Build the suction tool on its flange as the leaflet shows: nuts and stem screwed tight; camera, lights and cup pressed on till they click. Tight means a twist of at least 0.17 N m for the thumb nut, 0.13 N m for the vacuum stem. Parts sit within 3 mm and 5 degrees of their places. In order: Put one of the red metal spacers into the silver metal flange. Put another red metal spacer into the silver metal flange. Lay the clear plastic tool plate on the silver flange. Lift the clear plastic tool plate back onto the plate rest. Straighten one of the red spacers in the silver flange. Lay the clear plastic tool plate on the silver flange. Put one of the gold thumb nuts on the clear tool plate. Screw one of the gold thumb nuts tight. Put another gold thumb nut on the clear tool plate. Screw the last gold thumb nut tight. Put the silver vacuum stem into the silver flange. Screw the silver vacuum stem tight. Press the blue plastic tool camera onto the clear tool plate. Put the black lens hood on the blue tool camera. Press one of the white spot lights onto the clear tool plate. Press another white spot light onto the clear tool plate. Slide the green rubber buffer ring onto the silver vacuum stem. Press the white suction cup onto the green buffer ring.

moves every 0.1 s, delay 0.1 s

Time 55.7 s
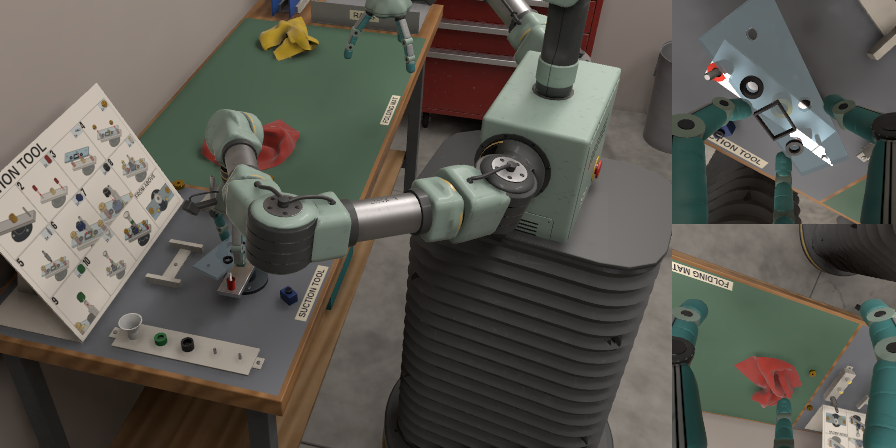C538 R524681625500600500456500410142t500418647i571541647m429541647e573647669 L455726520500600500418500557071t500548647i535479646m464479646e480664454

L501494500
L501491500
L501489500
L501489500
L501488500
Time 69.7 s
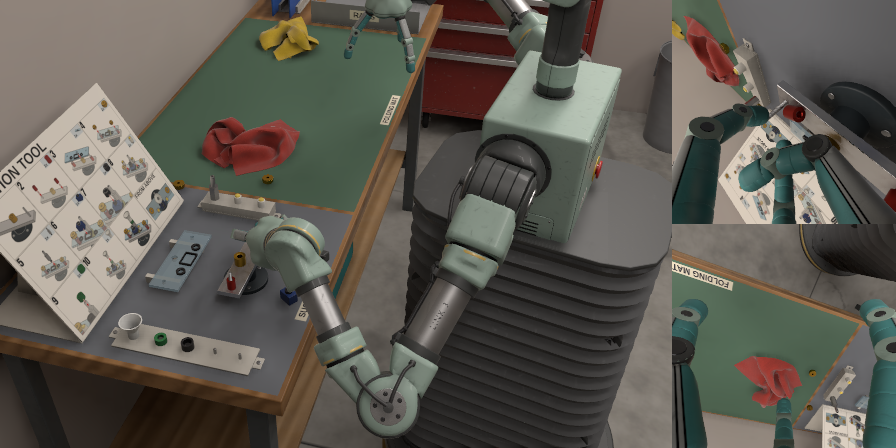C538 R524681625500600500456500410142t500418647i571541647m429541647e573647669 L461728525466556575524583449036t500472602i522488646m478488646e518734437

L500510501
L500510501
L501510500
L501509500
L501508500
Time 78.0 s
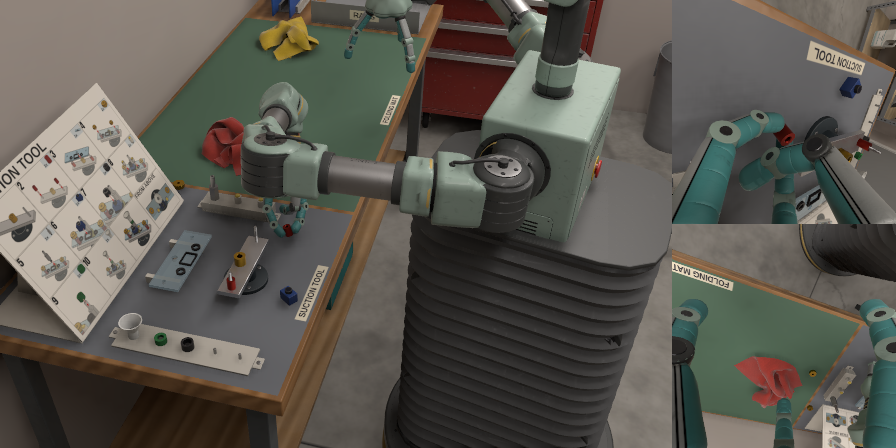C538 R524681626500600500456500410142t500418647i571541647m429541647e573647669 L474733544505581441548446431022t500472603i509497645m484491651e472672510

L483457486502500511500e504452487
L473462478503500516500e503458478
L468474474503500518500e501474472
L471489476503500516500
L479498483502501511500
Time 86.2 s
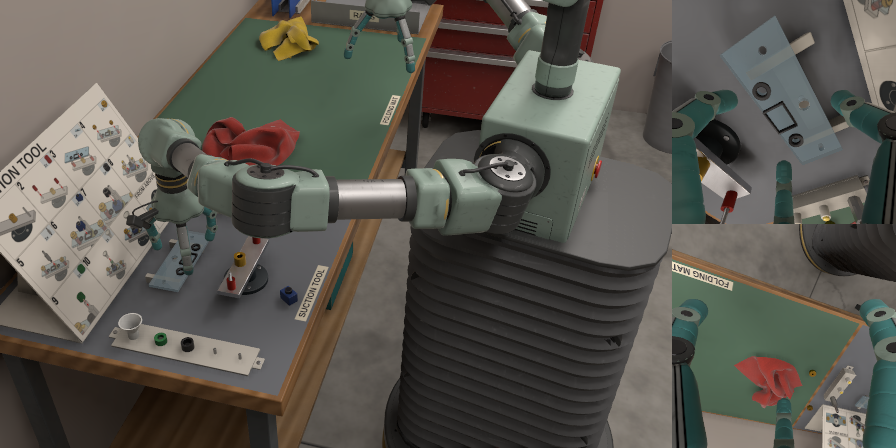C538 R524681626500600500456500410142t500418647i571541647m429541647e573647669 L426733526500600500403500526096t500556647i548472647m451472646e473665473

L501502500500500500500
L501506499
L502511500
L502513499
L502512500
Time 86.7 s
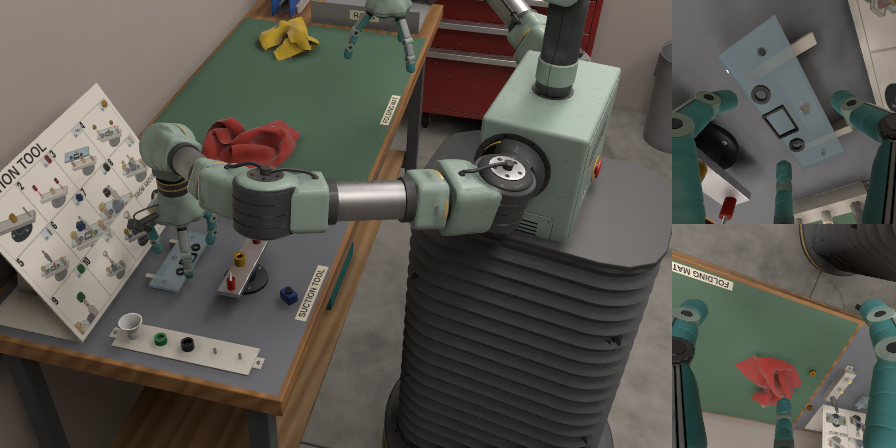C538 R524681625500600500456500410142t500418647i571541647m429541647e573647669 L426737526500600500403500526096t500556647i548472647m451472646e473667473

L502509499
L502505500
hold
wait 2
Lt500495500i497501500m504502501
Lt500488500i490505500m511506501
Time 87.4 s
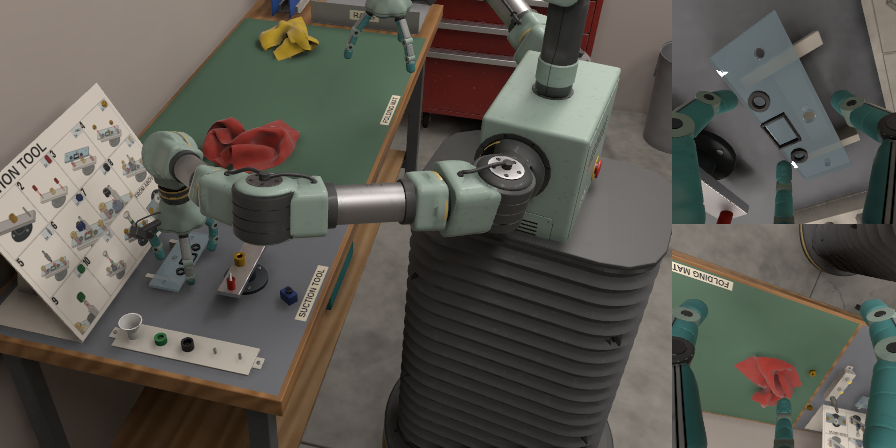C538 R524681625500600500456500410142t500418647i571541647m429541647e573647669 L426739526500600500403500526096t500556647i548472647m451472646e472669473

Lt500488500m511506500
Lt500500499i499501500m501501500
Lt500498499i496503499m504503499
Lt500494499i493506499m507505499
L501498500t500489499i487508498m513508498
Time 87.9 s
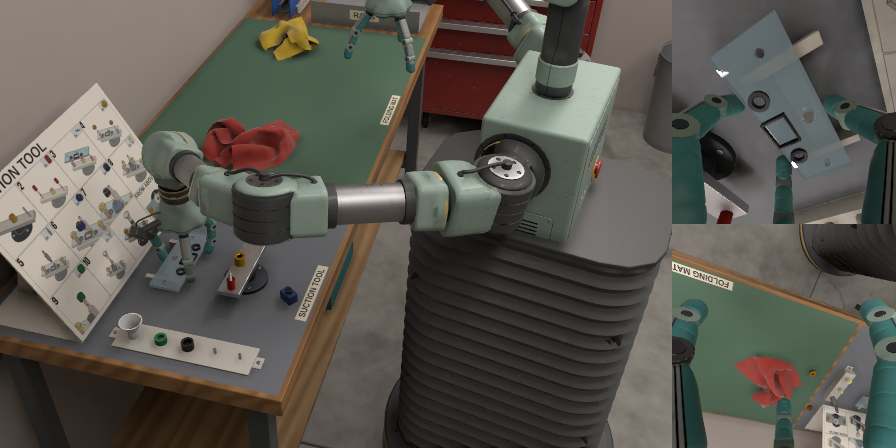C538 R524681625500600500456500410142t500418647i571541647m429541647e573647669 L426739526500600500403500526077t500548646i540477647m461477647e472669473

L501494500i490506498m510506498
L501489500t500487499i490507498m509507498
L502480500t500487498i494507498m507508498
L504472499i495507499m506509499
L511461497t500489498i496508499
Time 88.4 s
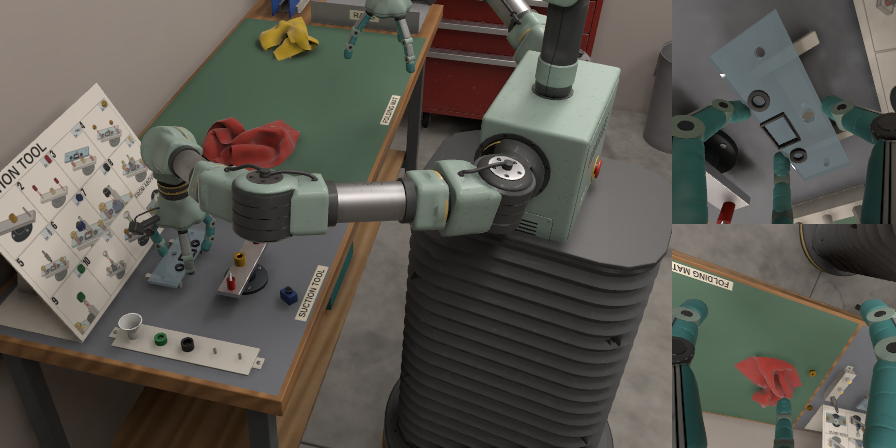C538 R524681625500600500456500410142t500418647i571541647m429541647e573647669 L426736526500600500403500526070t500547647i534478646m466477646e473667473

L519454495
L532455491i496509499m505510498
L544463487
L554477485500501500500
L558488484i496508499m504510499
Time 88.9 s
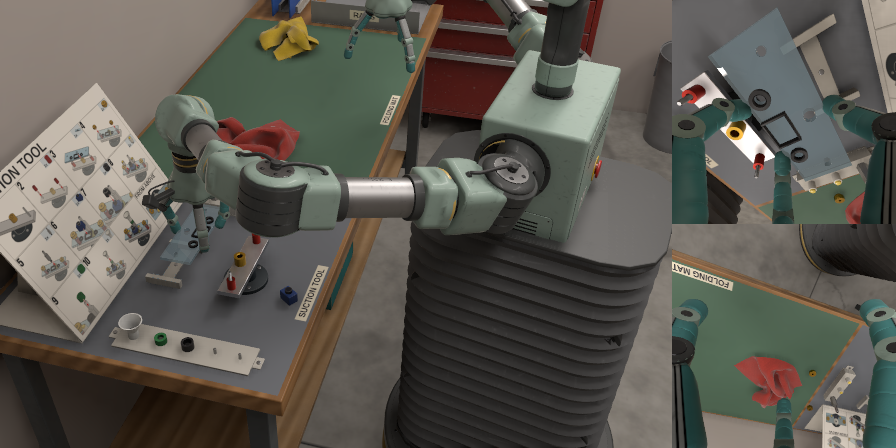C538 R524681625500600500456500410142t500418647i571541647m429541647e573647669 L439719522499600500403499526070t500548646i535479646m466478646e478657462

L557499484
L551506485
L537510489i498508499m504510498
L523512494
L511508498
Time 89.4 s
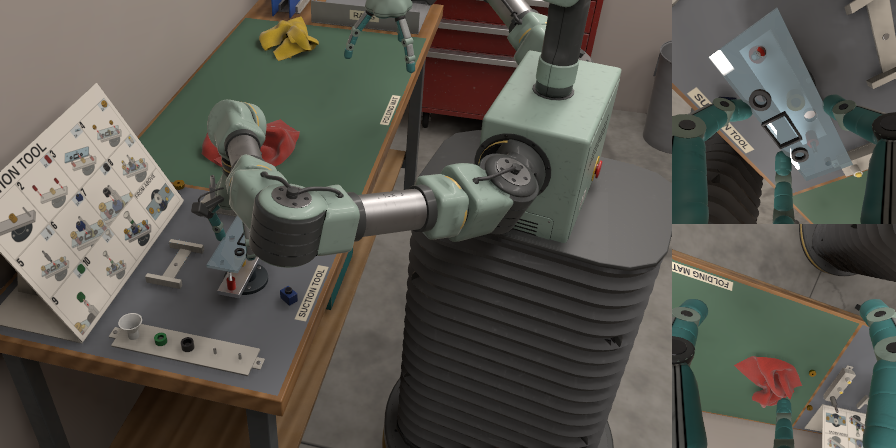C538 R524681625500600500456500410142t500418647i571541647m429541647e573647669 L458721517499600500404499526070t500548646i535479646m465479646e482659450

L505504500
L502500500500500499500m503509498
hold
hold
hold
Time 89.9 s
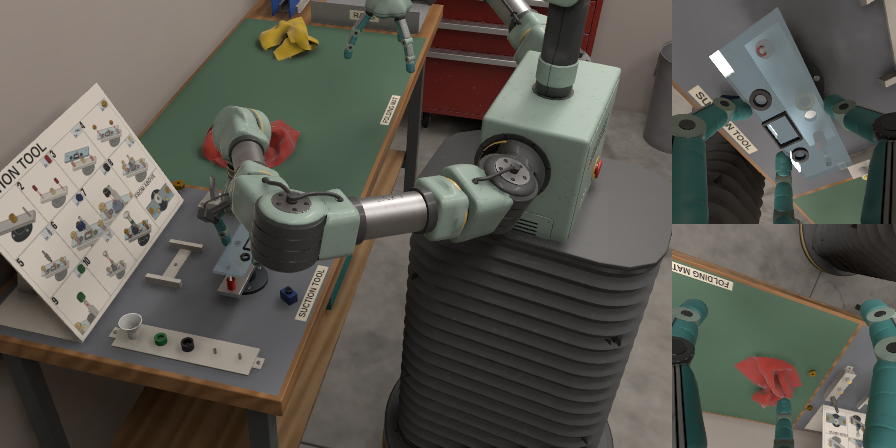C538 R524681625500600500456500410142t500418647i571541647m429541647e573647669 L459722517500600500404500526070t500548646i535479646m465479646e482660450

L502499500
L502501500500500501500
hold
L502502500
hold
hold
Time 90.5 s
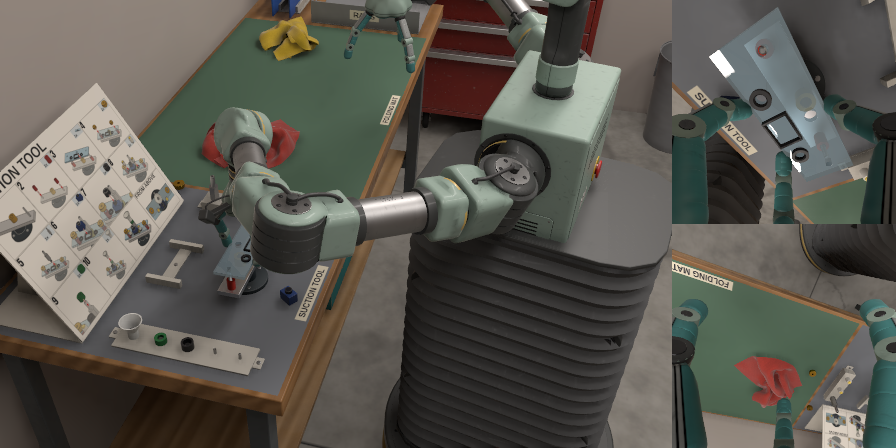C538 R524681625500600500456500410142t500418647i571541647m429541647e573647669 L459723517500600500404500526070t500548646i535479646m465479646e482661450

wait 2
L501500500499499501500
L501502500
L501506500
L501509500
L501510500
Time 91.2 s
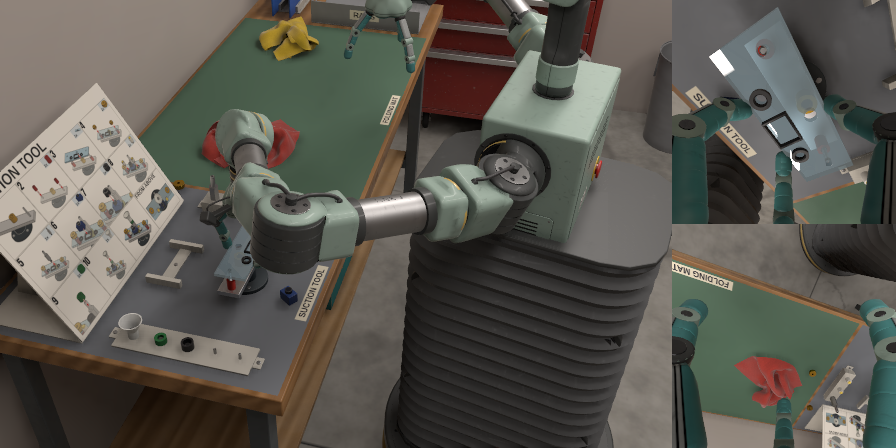C538 R524681625500600500456500410142t500418647i571541647m429541647e573647669 L459725517499600499403499526070t500548646i535479646m465479646e482661450

L501509500
hold
hold
hold
hold
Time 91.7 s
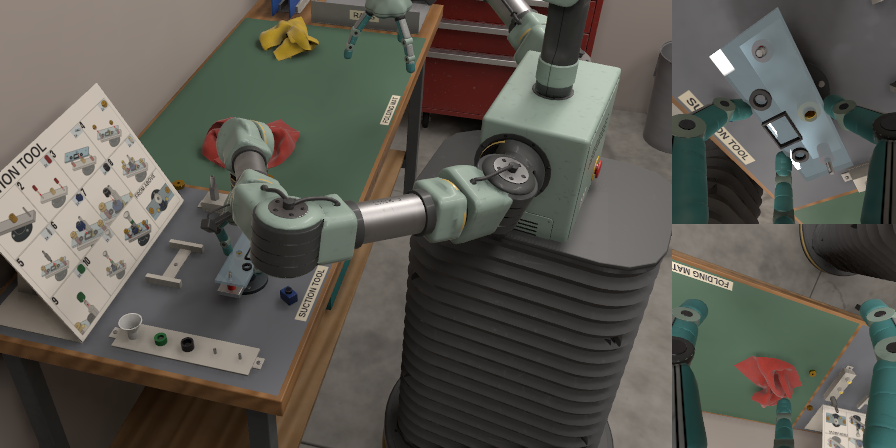C538 R524681625500600500456500410142t500418647i571541647m429541647e573647669 L459728517499600499403499526070t500548646i535479646m465479646e482663450

Lt500493500i499504500m502504500
Lt500501500i499500500m501500500
L501497500t500501500i501499500m499499500
Lt500502500i503499500m497499500
L501496500t500503500i504498500m496499500
Lt500508500i511494500m489495500
L501496500t500509500i512494500m489494500
L502495500t500504500m491495500
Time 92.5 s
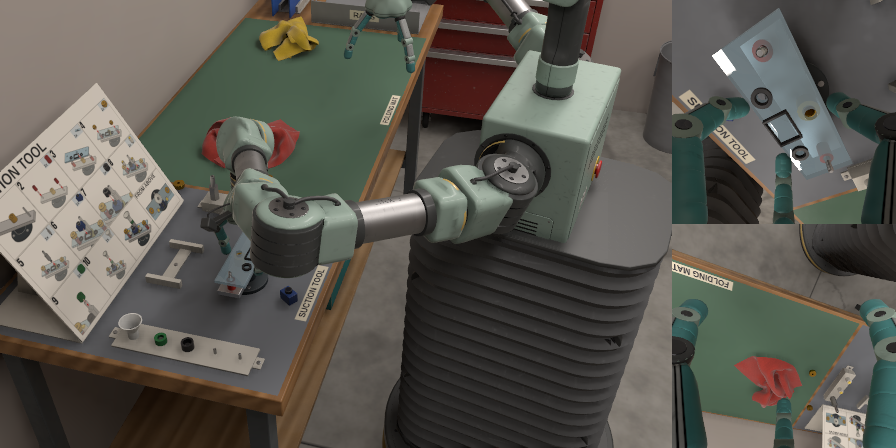C538 R524681625500600500456500410142t500418647i571541647m429541647e573647669 L459728517499600499403499526085t500555647i541475647m458476646e482662450

L502492500t500499500i505498500
L502490500
L501492500
L501495500
hold
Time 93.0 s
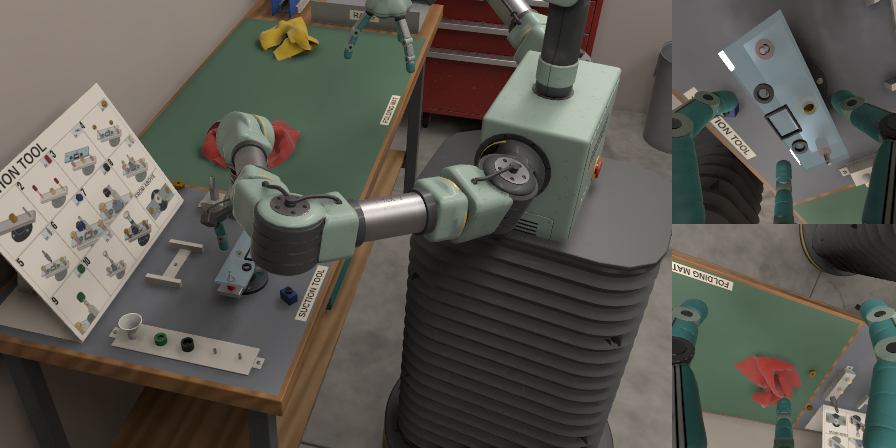C538 R524681625500600500456500410142t500418647i571541647m429541647e573647669 L459725517499600499403499526096t500556647i548472647m452472646e482661450

hold
L501496500t500495500i496502500m504503500
L501493500t500487500i490506500m511506500
L501490500i490506500m511506500
L501487501t500489500i490506500m511506500
L501483508500499500500t500489500i490506500m510506500
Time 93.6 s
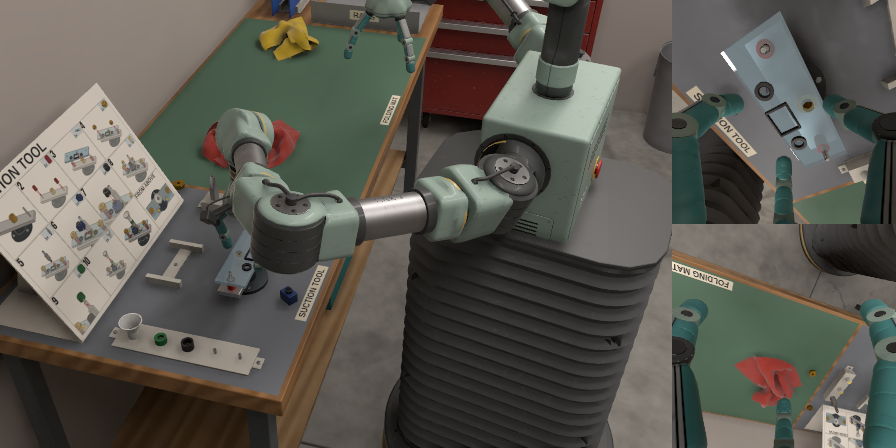C538 R524681625500600500456500410142t500418647i571541647m429541647e573647669 L459723517499600499403499526075t500545647i540477647m461477646e482660450

L501481518t500488500i490506500m510506500
L501483535500498500500t500488500i489506500m510506500
L502487550500498500500t500489500i489506500m510506500
L502493562500498500500t500497499i496502499m503502499
L502498567500498500500t500493498i492505498m508505498
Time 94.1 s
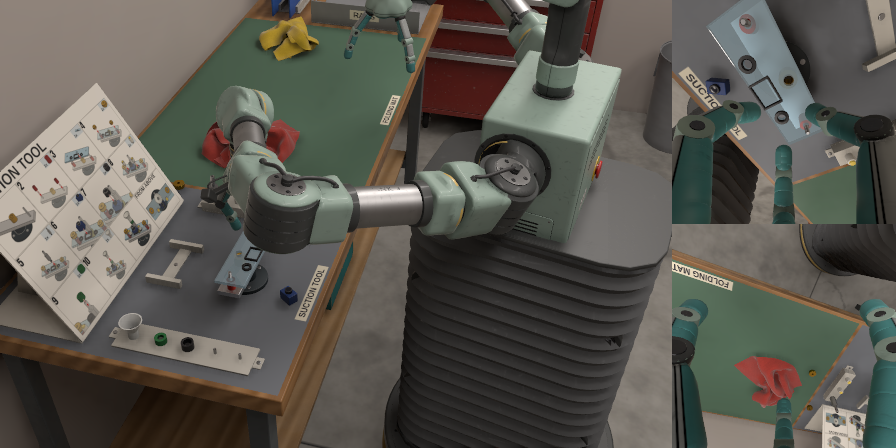C538 R524681625500600500456500410142t500418647i571541647m429541647e573647669 L459717529499600499403499524042t500528647i526485647m475485647e477656464

L502501568500497500500t500499500i499501500m500501500
L502503568501497500500t500495499i495503499m504503499
L502505568501497500500t500500501i500500501m500500501
L502506567501497500500t500499500i497501500m503501500
L502509567t500501501i501499501m500499501
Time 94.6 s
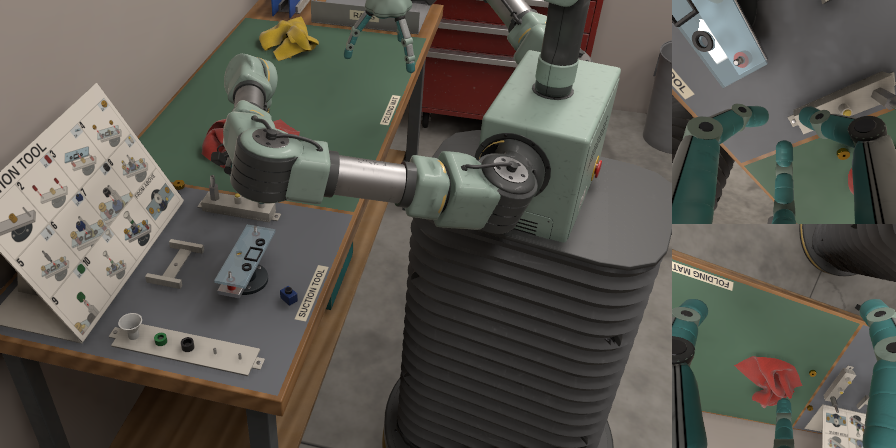C538 R524681626500600500456500410142t500418647i571541647m429541647e573647669 L460718557500600499402500520033t500525646i521488646m478488646e472657491

L501510566501497500500
L501514566
L501518563501497500500
L502525557m499500500
L502530547501498501500
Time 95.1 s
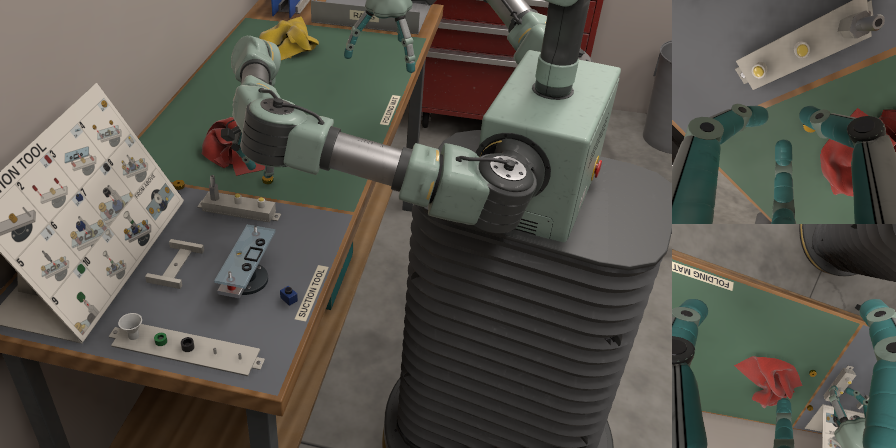C538 R524681626500600500456500410142t500418647i571541647m429541647e573647669 L460724585501600499401501516035t500525647i522487647m479487646e475662519

L501529532501498501500
L501524517
L500514506
hold
hold
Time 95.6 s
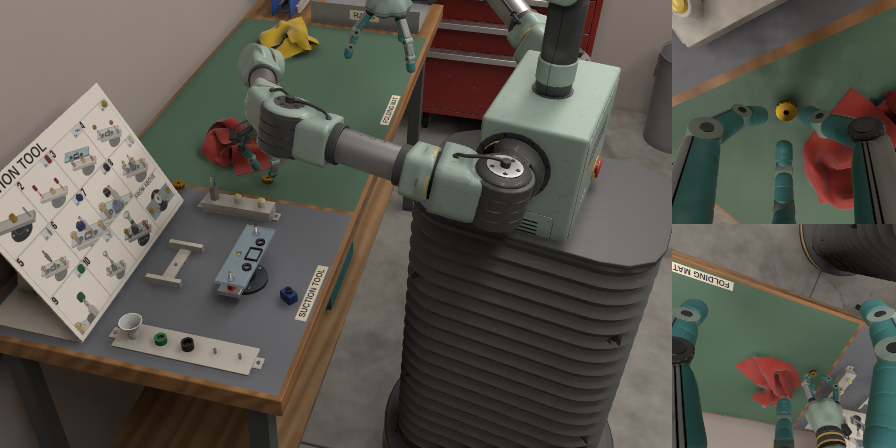C538 R524681626500600500456500410142t500418647i571541647m429541647e573647669 L460734597500600500401500514035t500525647i522487647m478487646e477668528

hold
hold
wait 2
L501498497
hold
hold
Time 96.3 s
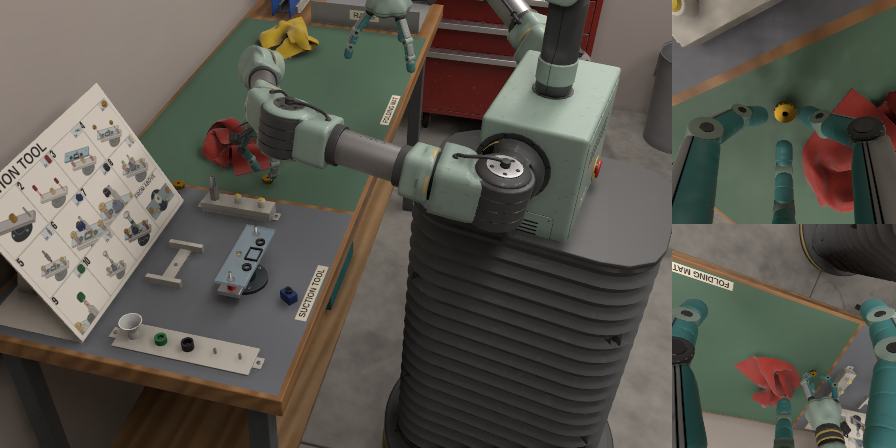C538 R524681626500600500456500410142t500418647i571541647m429541647e573647669 L460735596500600500401500514035t500525647i522487647m478487646e477669528

hold
L499503499
L498508499
L499514499
L500516499
L500513499
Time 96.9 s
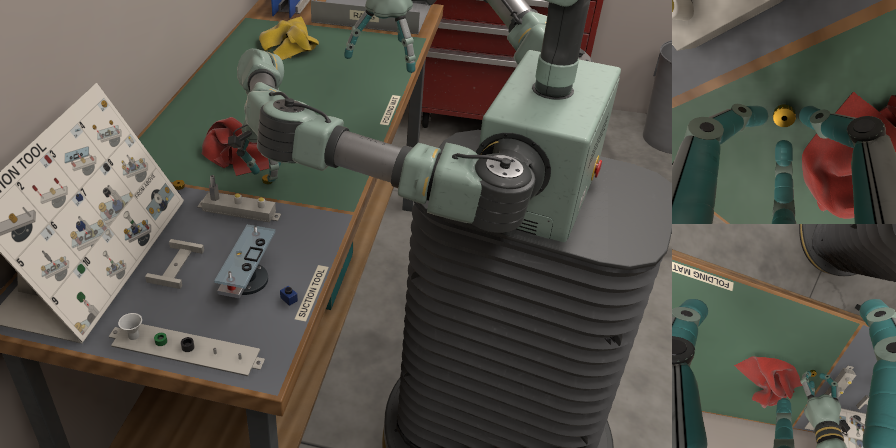C538 R524681626500600500456500410142t500418647i571541647m429541647e573647669 L459738596500600500401500514035t500525647i522487647m478487646e477671528

L500509499
L501505498
hold
hold
hold
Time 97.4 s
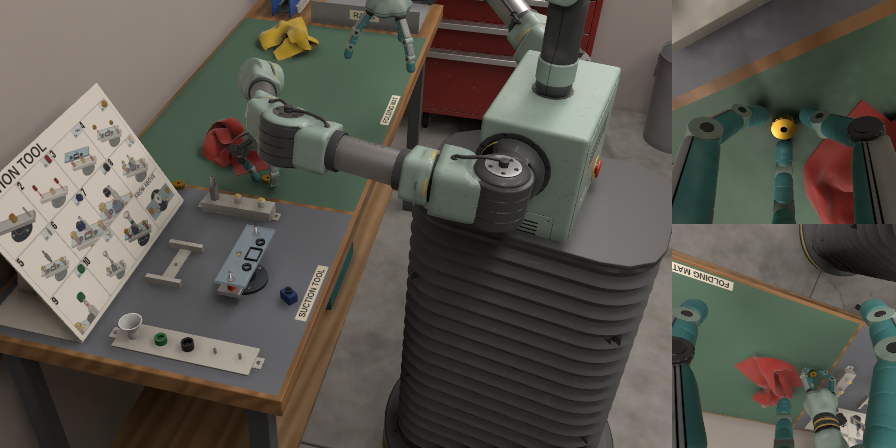C538 R524681626500600500456500410142t500418647i571541647m429541647e573647669 L459742596500600500401500514035t500525647i522487647m478487646e477673528

Lt500496500i496502500m503502500
Lt500495500i496503500m504502500
Lt500495500i496503500
Lt500495500i495503500m504502500
Lt500495500i495503500m504502500
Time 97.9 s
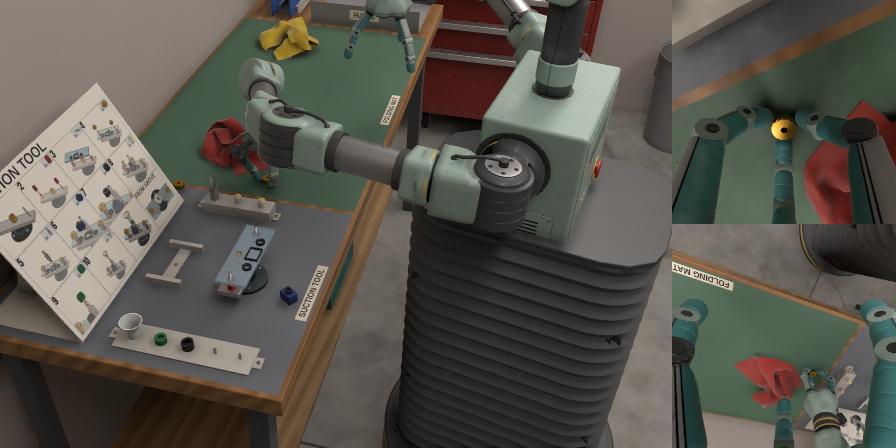C538 R524681626500600500456500410142t500418647i571541647m429541647e573647669 L459742596500600500401500514026t500520647i518490647m481489646e477673528

Lt500495500i495503500m504502500
Lt500499500i499500500m504502500
Lt500497498i496502497m503502498
Lt500494497i491505495m507504496
Lt500491496i489507494m509505495
L500498499t500493497i492505496m507504496
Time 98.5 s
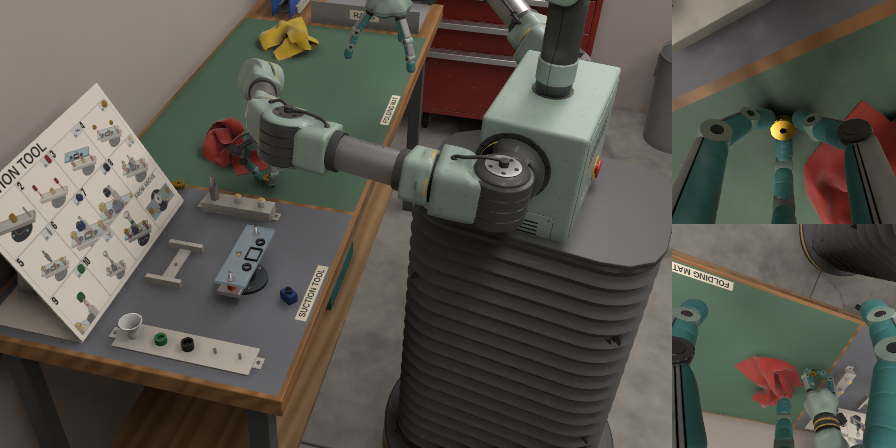C538 R524681626500600500456500410142t500418647i571541647m429541647e573647669 L459742596500600500401500514020t500517647i515491646m484491646e477673528

L501495499
L501491498500499500500
L501483494500494500500
L499475487500487500500
L498468472500475500500
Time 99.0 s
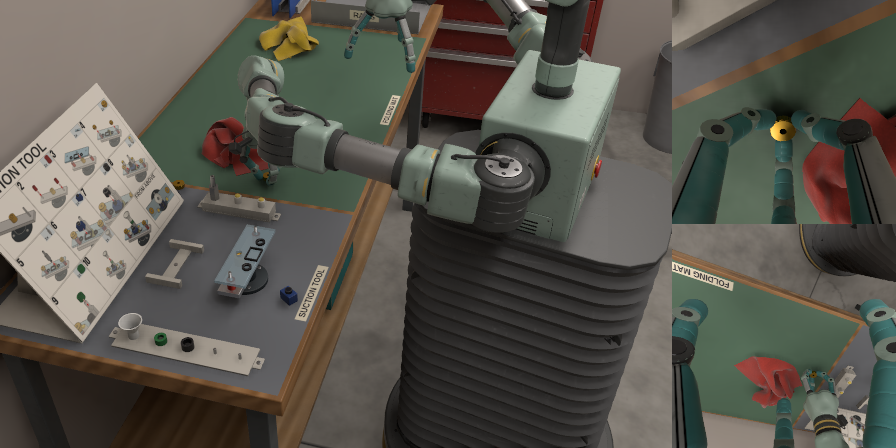C538 R524681626500600500456500410142t500418647i571541647m429541647e573647669 L459739596500600500401500510019t500517646i515491646m484491646e477670527

L496465457500465500500
L495467443500456500500
L494471436500452500500i491505496m508505496
L494477432500450499500t500492497i490505496m509506496
L494480431500449499500t500491496i489506495m510506495
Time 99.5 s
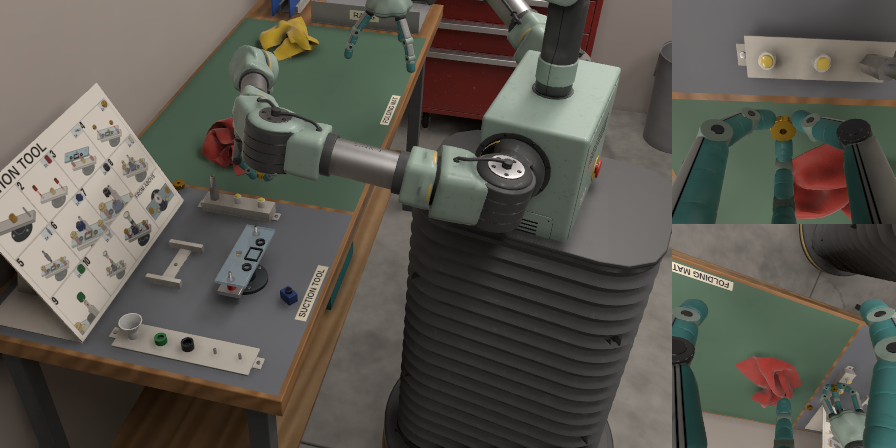C538 R524681626500600500456500410142t500418647i571541647m429541647e573647669 L457726576499600500410499457019t500517646i515491646m484491646e472663504

L495483430500448499500
L495485430499448500500t500492496m511506495
L494486430499448500500
L494488430499448499500
L494488430500448499500
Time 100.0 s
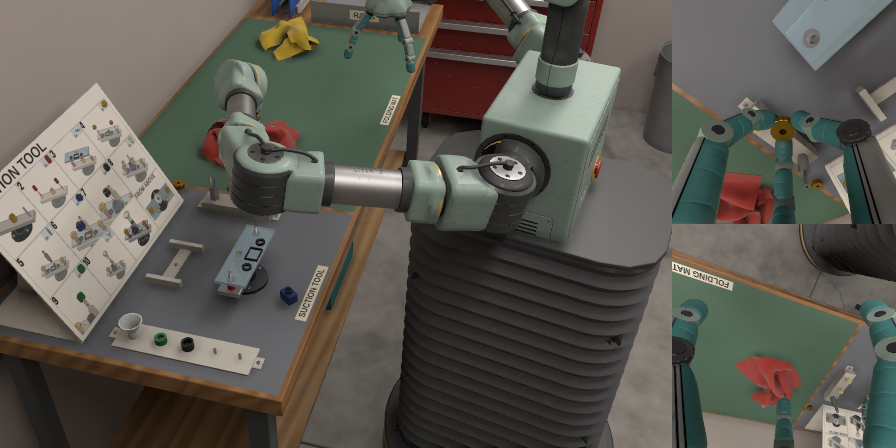C538 R524681626500600500456500410142t500418647i571541647m429541647e573647669 L455720550500600500457500410019t500516646i515491647m484491646e472663482

L495490430500448499500
L495491430500448500500
L494493430499448500500
L495497432499450500500
L495502438499453500500
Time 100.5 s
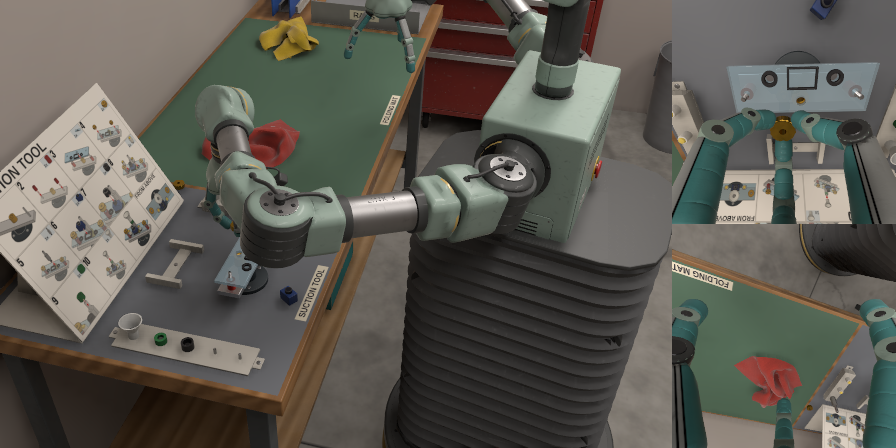C538 R524681625500600500456500410142t500418647i571541647m429541647e573647669 L452716518500600500538500407019t500516646i515491647m484491646e481666451

L497507453499464500500
L498510469499475500500
L500508485
L500504495500495500500
L501500499
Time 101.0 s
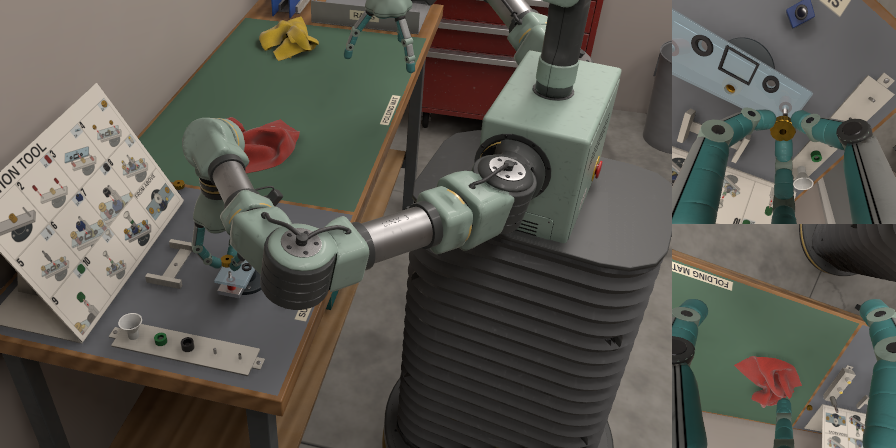C538 R524681625500600500456500410142t500418647i571541647m429541647e573647669 L450719502500600500573500431019t500516646i515491647m484491646e486669442

hold
hold
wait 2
L501498501
L501498502
L502498503
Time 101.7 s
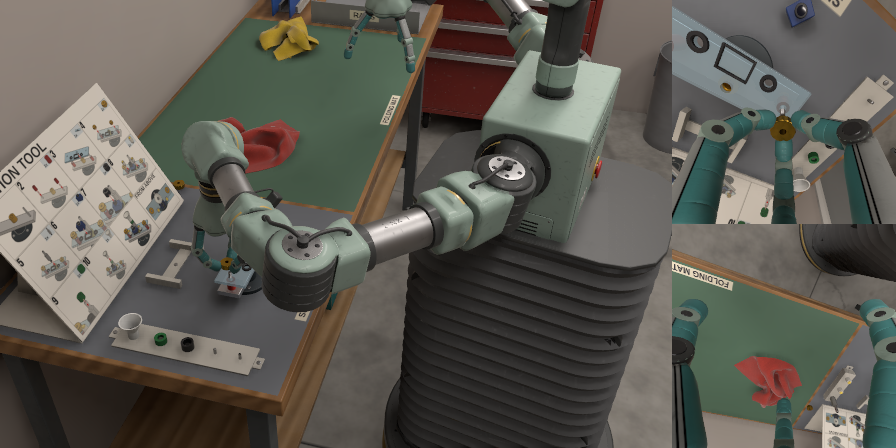C538 R524681625500600500456500410142t500418647i571541647m429541647e573647669 L450720502501600500573500432019t500516646i515491647m484491646e486670442

hold
hold
hold
L502501499
L503504499
L503506499
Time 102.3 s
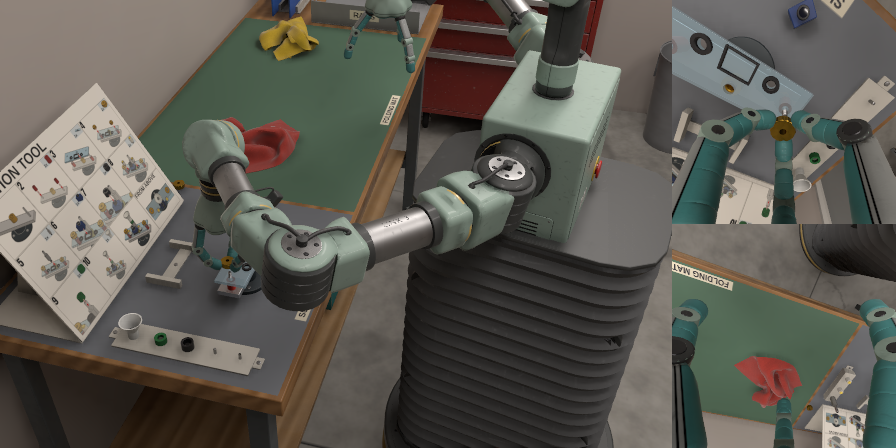C538 R524681625500600500456500410142t500418647i571541647m429541647e573647669 L450720502501600500573500432019t500516646i515491647m484491646e486670442

L502506499
L502506500
L502506500
L502506500
L501505500
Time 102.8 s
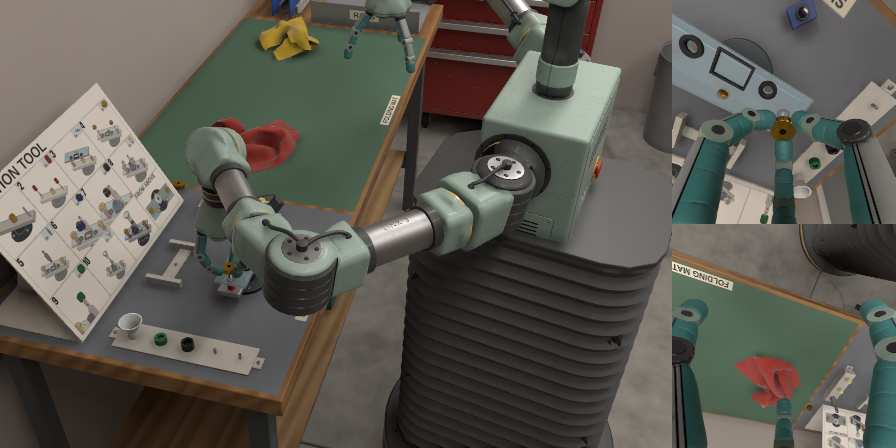C538 R524681625500600500456500410142t500418647i571541647m429541647e573647669 L451723502501600500573500432019t500516646i515491647m484491646e486671441

Lt500495498i492504496m507504497
hold
Lt500494498i491505496m509505496
Lt500495498i492504496m508504497
hold
Lt500494497i491505496m509505496
L501499500500513500500t500493497i489506495m511506495
L501499499500537500500t500492496i489506494m511507494
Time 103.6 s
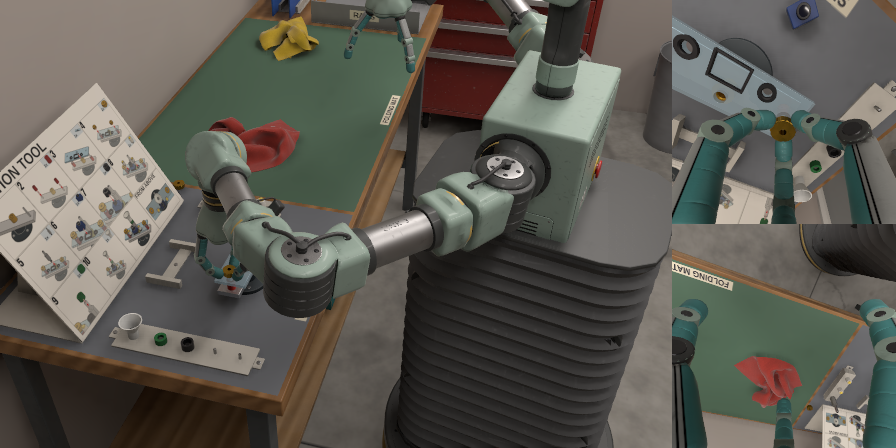C538 R524681625500600500456500410142t500418647i571541647m429541647e573647669 L451724502500600500573500432019t500516646i515491646m484490646e486672441

L501499499500559500500
L501499499500572500500t500494497i491506495m510505495e500491501
L500499499501576500500t500495498i493506496m509503496
L500499499501577500500t500494498i492507496m510503496
L500499499500577500500t500493497i491507495m512504495
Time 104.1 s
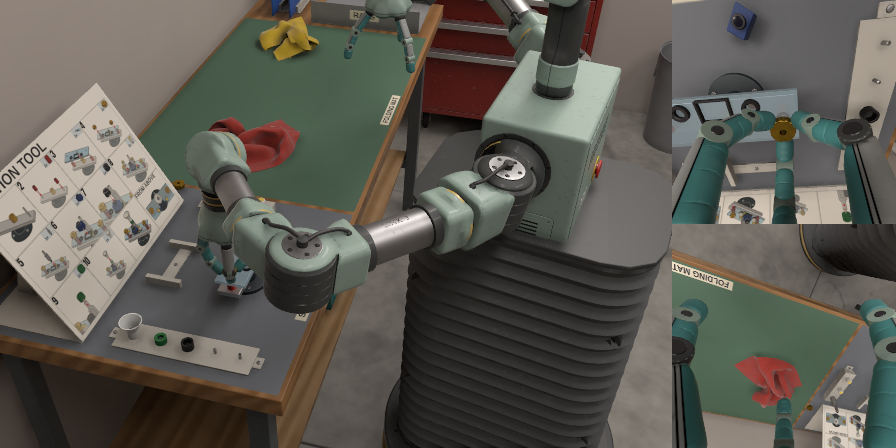C538 R524681625500600500456500410142t500418647i571541647m429541647e573647669 L450724501501600500495500400019t500517646i514491646m483491646e487669441

L500499499500577501500t500492497i490507495m512505495
L500499500500577500500e498490505
L500499500500577500500
L500499501500577500500
L500499501500578500500
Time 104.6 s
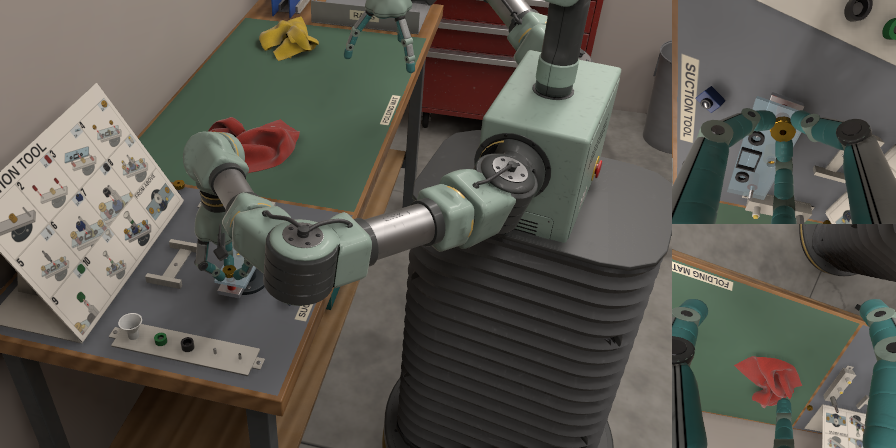C538 R524681625500600500456500410142t500418647i571541647m429541647e573647669 L450724501501600500413501451019t500516646i514491646m484491646e487666441

L500499501500578500500
L500499501500578501500
L501499501500577501500
L501499501500577500500e499491504
L501499501500577500500
